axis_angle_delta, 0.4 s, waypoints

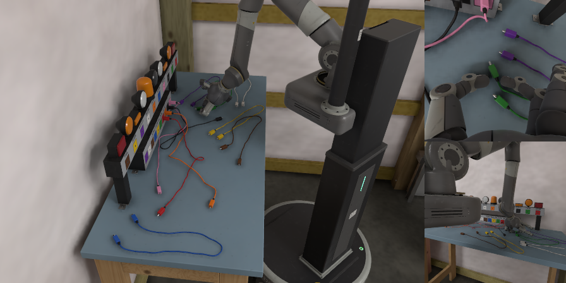R 579 222 862, 58 23 -78, 61 -76 23, 21, tips 0 -24 157, 30 118 163, 0 21 160, -30 117 164. Base. Camera -620 1118 1778, 63 -50 -60, -62 -78 0

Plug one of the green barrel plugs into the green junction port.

position: -1.1 -1.1 2.8; rotation: 0.79 -0.49 0.38 12.7; gripper: 2.2; thumb: 0.0 0.0 0.1; index: 0.0 0.6 -0.5; middle: 0.0 0.0 0.0; ring: 0.0 0.8 -0.7
